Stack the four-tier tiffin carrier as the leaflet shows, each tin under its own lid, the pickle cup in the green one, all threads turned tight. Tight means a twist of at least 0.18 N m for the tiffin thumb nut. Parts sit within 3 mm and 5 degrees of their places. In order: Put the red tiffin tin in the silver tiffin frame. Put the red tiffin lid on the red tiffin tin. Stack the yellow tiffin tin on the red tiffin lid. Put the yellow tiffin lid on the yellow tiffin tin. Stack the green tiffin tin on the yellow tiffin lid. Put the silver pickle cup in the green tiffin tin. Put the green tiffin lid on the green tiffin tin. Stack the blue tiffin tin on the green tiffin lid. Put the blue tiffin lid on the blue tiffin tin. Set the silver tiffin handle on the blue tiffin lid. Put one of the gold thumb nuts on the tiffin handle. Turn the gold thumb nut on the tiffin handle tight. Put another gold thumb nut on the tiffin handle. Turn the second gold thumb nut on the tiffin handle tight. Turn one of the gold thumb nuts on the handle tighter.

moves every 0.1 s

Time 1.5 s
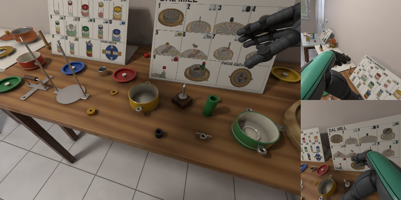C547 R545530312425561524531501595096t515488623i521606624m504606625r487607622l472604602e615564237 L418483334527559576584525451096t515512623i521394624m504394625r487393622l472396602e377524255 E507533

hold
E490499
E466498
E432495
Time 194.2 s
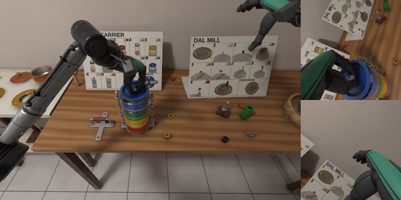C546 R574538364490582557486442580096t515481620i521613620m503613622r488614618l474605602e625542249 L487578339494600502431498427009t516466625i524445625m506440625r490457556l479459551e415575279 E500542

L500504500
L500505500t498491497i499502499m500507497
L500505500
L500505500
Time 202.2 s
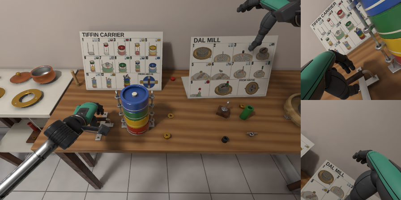C546 R574538364490582557486442581096t515481620i521613620m503613622r488614618l474605602e625542249 L446618338501594534499534406034t515478625i523429626m506429625r490460566l478461560e398589228 E500542

L500508500
hold
hold
hold
Lt500494500i500506500m500505500
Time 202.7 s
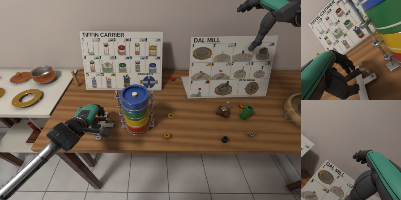C546 R574538365490582557486442580096t515481620i521613620m503613622r488614618l474605602e625542249 L447621339501594534499534406034t515478625i523429626m506429625r490460566l478461560e399589227 E500542

hold
Lt500494500i500506500m500505500
Lt500495500i500506500m500505500
Lt500496500i500506500m500505500
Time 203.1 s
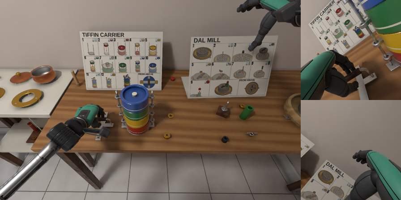C546 R574538365490582557486442580096t515481620i521613620m503613622r488614618l474605602e625542249 L447621339501594534499534406022t515472625i523435626m506435625r490460566l478461560e399589227 E500542

Lt500496500m500505500
L500500499t500495500i500500499m500505500
Lt500495500m500505500
Lt500495500i500499500m500503500
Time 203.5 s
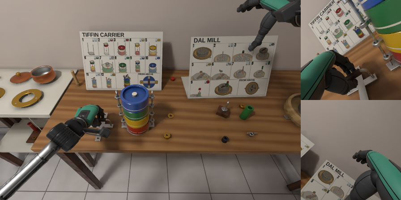C546 R574538365490582557486442580096t515481620i521613620m503613622r488614618l474605602e625542249 L447621338501594534499534406011t515466625i524439625m506440626r490460566l478461560e399589227 E500542

Lt500498499i500501500m500502499
Lt501494497i500504499m500504497r500500498l501499499
Lt501492497i500504499m500505497r500500497l501500497
Lr500500497l501500497
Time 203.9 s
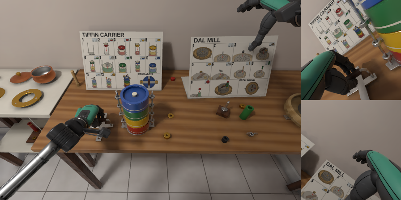C546 R574538364490582557486442581096t515481620i521613620m503613622r488614618l474605602e625542249 L447621338501594534499534406009t515465624i524440625m507442625r490460564l479461558e399589227 E500542

Lr500500497
Li499503499r500500497l500500498
Lr500500497l500500498
hold
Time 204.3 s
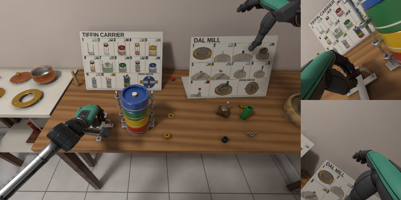C546 R574538364490582557486442580096t515481620i521613620m503613622r488614618l474605602e625542249 L447621338501594534499534406009t515465624i523441625m507442625r490460560l479461554e399589227 E500542

Lr500499497l501499498
hold
L500498500
Lt500493498r499499499l500499499
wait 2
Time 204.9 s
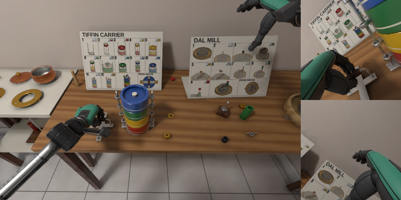C546 R574538364490582557486442580096t515481620i521613620m503613622r488614618l474605602e625542249 L447621339501594534499534406009t515465624i523441625m507442625r490459558l479459552e399589227 E500542

L500494499r500499499l500499499
L500488499
L501477500
L502469500500501500500
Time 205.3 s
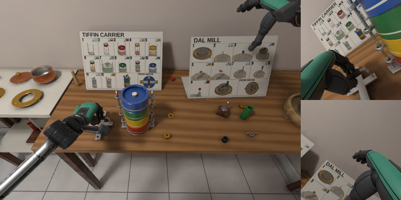C546 R574538364490582557486442580096t515481620i521613620m503613622r488614618l474605602e625542249 L447616338501594534499534406009t515465624i523441625m507442625r490458557l478458552e398588228 E500542

L503467500500505500500
L504469500500511500500
L506466500500515500500
L508461500500518500500e474469517
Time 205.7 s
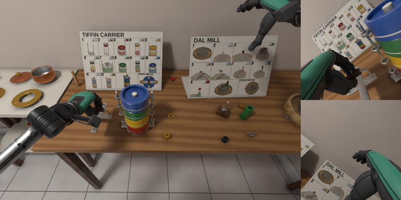C546 R574538365490582557486442580096t515481620i521613620m503613622r488614618l474605602e625542249 L449602338505594534486534407009t515465624i523441625m507442625r490458557l478458552e391582233 E500542

L509457500500519500500e475466518
L509457500500519500500e480467518
L509457501500519500500
L509458501500519499500
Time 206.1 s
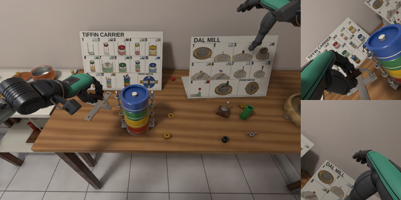C546 R574538364490582557486442580096t515481620i521613620m503613622r488614618l474605602e625542249 L453585338514594531461534415009t515465624i523441625m507442625r490458557l478458552e382568240 E500542

L509458501500519499500
L509458501500519499500
L509458501500519500500
L510458501500519500500
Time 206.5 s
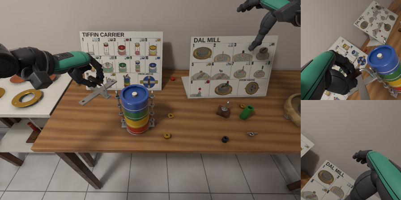C546 R574538364490582557486442580096t515481620i521613620m503613622r488614618l474605602e625542249 L457567338522594526439534429009t515465624i523441625m507442625r490458557l478458552e381561249 E500542

L510461501499519499500
L510465500499519499500
L510473500500519500500
L512480501500519500500
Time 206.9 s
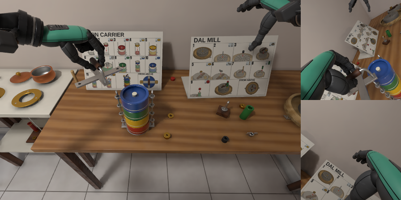C546 R574538364490582557486442581096t515481620i521613620m503613622r488614618l474605602e625542249 L461553338528594518421533448009t515465624i523441625m507442625r490458557l478458552e387560262 E500542

L519486501500519500500
L525491501500518499500
L530501501500518499500
L532511501500518500500
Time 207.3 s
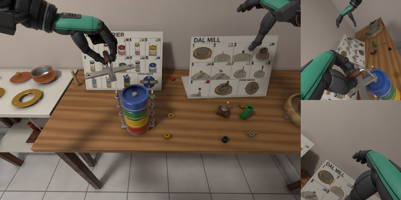C546 R574538364490582557486442581096t515481620i521613620m503613622r488614618l474605602e625542249 L471550339533594510410534472009t515465624i523441625m507442625r490458557l478458552e396561274 E500542

L531518501501518500500
L528520501501516500500
L522517501500512500500
L516511500500508500500
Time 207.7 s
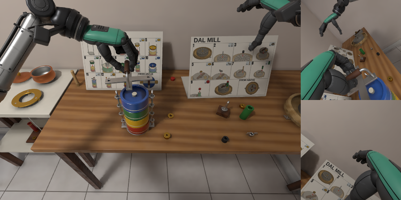C546 R574538364490582557486442581096t515481620i521613620m503613622r488614618l474605602e625542249 L483558339534594502406534494009t515465624i523441625m507442625r490458557l478458552e406564280 E500542

L508505500500505500500
Lt499493498m499503499r500499500
hold
hold
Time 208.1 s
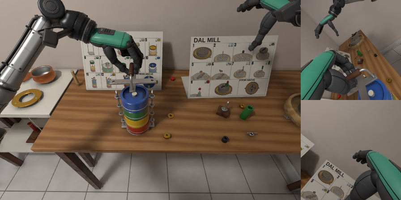C546 R574538364490582557486442580096t515481620i521613620m503613622r488614618l474605602e625542249 L486559339534594500406534498009t515465624i523441625m506441625r490457557l478458552e408564282 E500542

L500500499
L500503499
L500505500501501500500
L500505500501502501500
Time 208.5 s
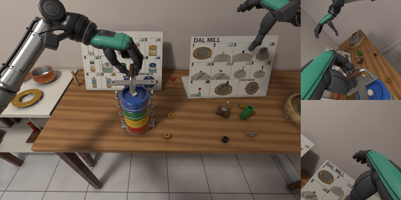C546 R574538364490582557486442581096t515481620i521613620m503613622r488614618l474605602e625542249 L486560339534594501406534499009t514465624i523441625m506441625r490457557l478458552e408565281 E500542

L500505500
L501504500500501500500
L501505500500502500500
L500505500
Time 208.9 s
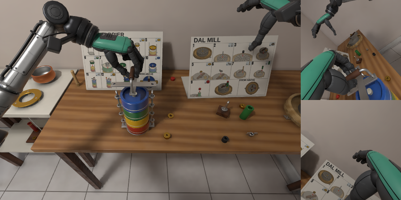C546 R574538364490582557486442581096t515481620i521613620m503613622r488614618l474605602e625542249 L486562339533594500406533500009t514465624i523441625m506441625r490457557l478458552e408566281 E500542

L500505500500501501500
L500505500
L500504499
L500504499
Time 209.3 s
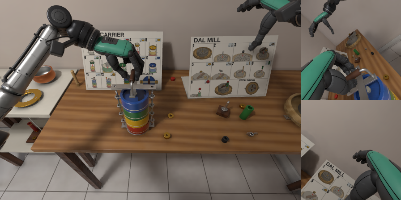C546 R574538364490582557486442581096t515481620i521613620m503613622r488614618l474605602e625542249 L486566339532595500405532502009t514465624i523441625m506441625r490457557l478458552e409566281 E500542

L500504500501500500500
L500504500
L500504500
L499505500
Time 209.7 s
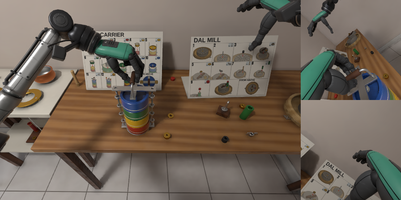C546 R574538364490582557486442580096t515481620i521613620m503613622r488614618l474605602e625542249 L486567339532595501405532502009t514465624i523441625m506441625r490457557l478458552e408567280 E500542

L499505500
L500504500
L500503499
hold
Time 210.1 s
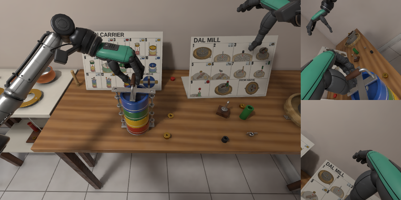C546 R574538364490582557486442580096t515481620i521613620m503613622r488614618l474605602e625542249 L486570339532595501405532502008t514464624i523441625m506441625r490457557l478458552e408568280 E500542

hold
hold
L500500499500499500500
L500499499500498500500
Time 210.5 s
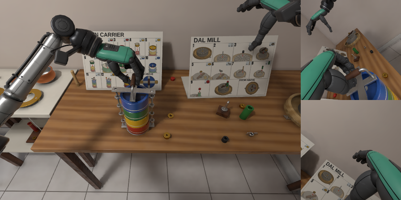C546 R574538364490582557486442581096t515481620i521613620m503613622r488614618l474605602e625542249 L486570339532595501405532501007t514463624i523441625m506441625r490457557l478458552e408568279 E500542

L500499499
hold
Lt501496499i500503499m500504498
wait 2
L500499498500498500500
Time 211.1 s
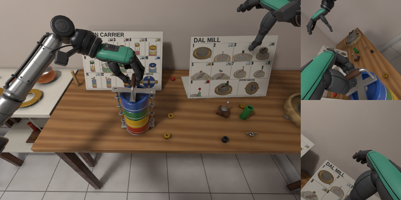C546 R574538364490582557486442581096t515481620i521613620m503613622r488614618l474605602e625542249 L486570339532595501405532500007t514463624i524441625m506441625r490457557l478458552e408569279 E500542

L501499497500497500500
hold
hold
Lt501494498m500503499
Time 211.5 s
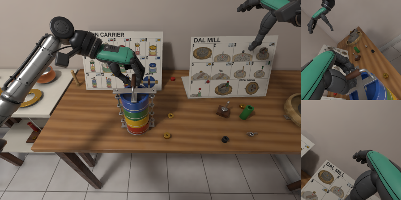C546 R574538364490582557486442580096t515481620i521613620m503613622r488614618l474605602e625542249 L486570338532595502405532498007t514464624i524441625m506442625r490457557l478458552e407569278 E500542

hold
hold
L499500500
L499502500
